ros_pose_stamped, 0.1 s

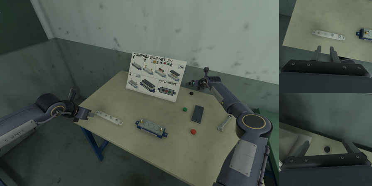R 807 -378 100, 77 2 -64, 2 -100 0, 108. L 444 284 156, 52 -17 -84, -30 -95 0, 28. Base. Camera 57 4 645, 76 4 -65, 5 -100 0
right_pose: {position: {x: 0.8070, y: -0.3782, z: 0.1001}, orientation: {x: -0.906, y: -0.009, z: -0.423, w: 0.006}}
right_gripper: {position: 0.1078}
left_pose: {position: {x: 0.4437, y: 0.2836, z: 0.1557}, orientation: {x: 0.947, y: -0.147, z: 0.284, w: 0.043}}
left_gripper: {position: 0.0281}
base: {forward: 0.0000, left: 0.0000, turn_left: 0.000}

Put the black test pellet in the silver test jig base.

right_pose: {position: {x: 0.8061, y: -0.3794, z: 0.0771}, orientation: {x: -0.906, y: -0.013, z: -0.423, w: 0.007}}
right_gripper: {position: 0.0678}
left_pose: {position: {x: 0.4437, y: 0.2835, z: 0.1558}, orientation: {x: 0.947, y: -0.147, z: 0.284, w: 0.044}}
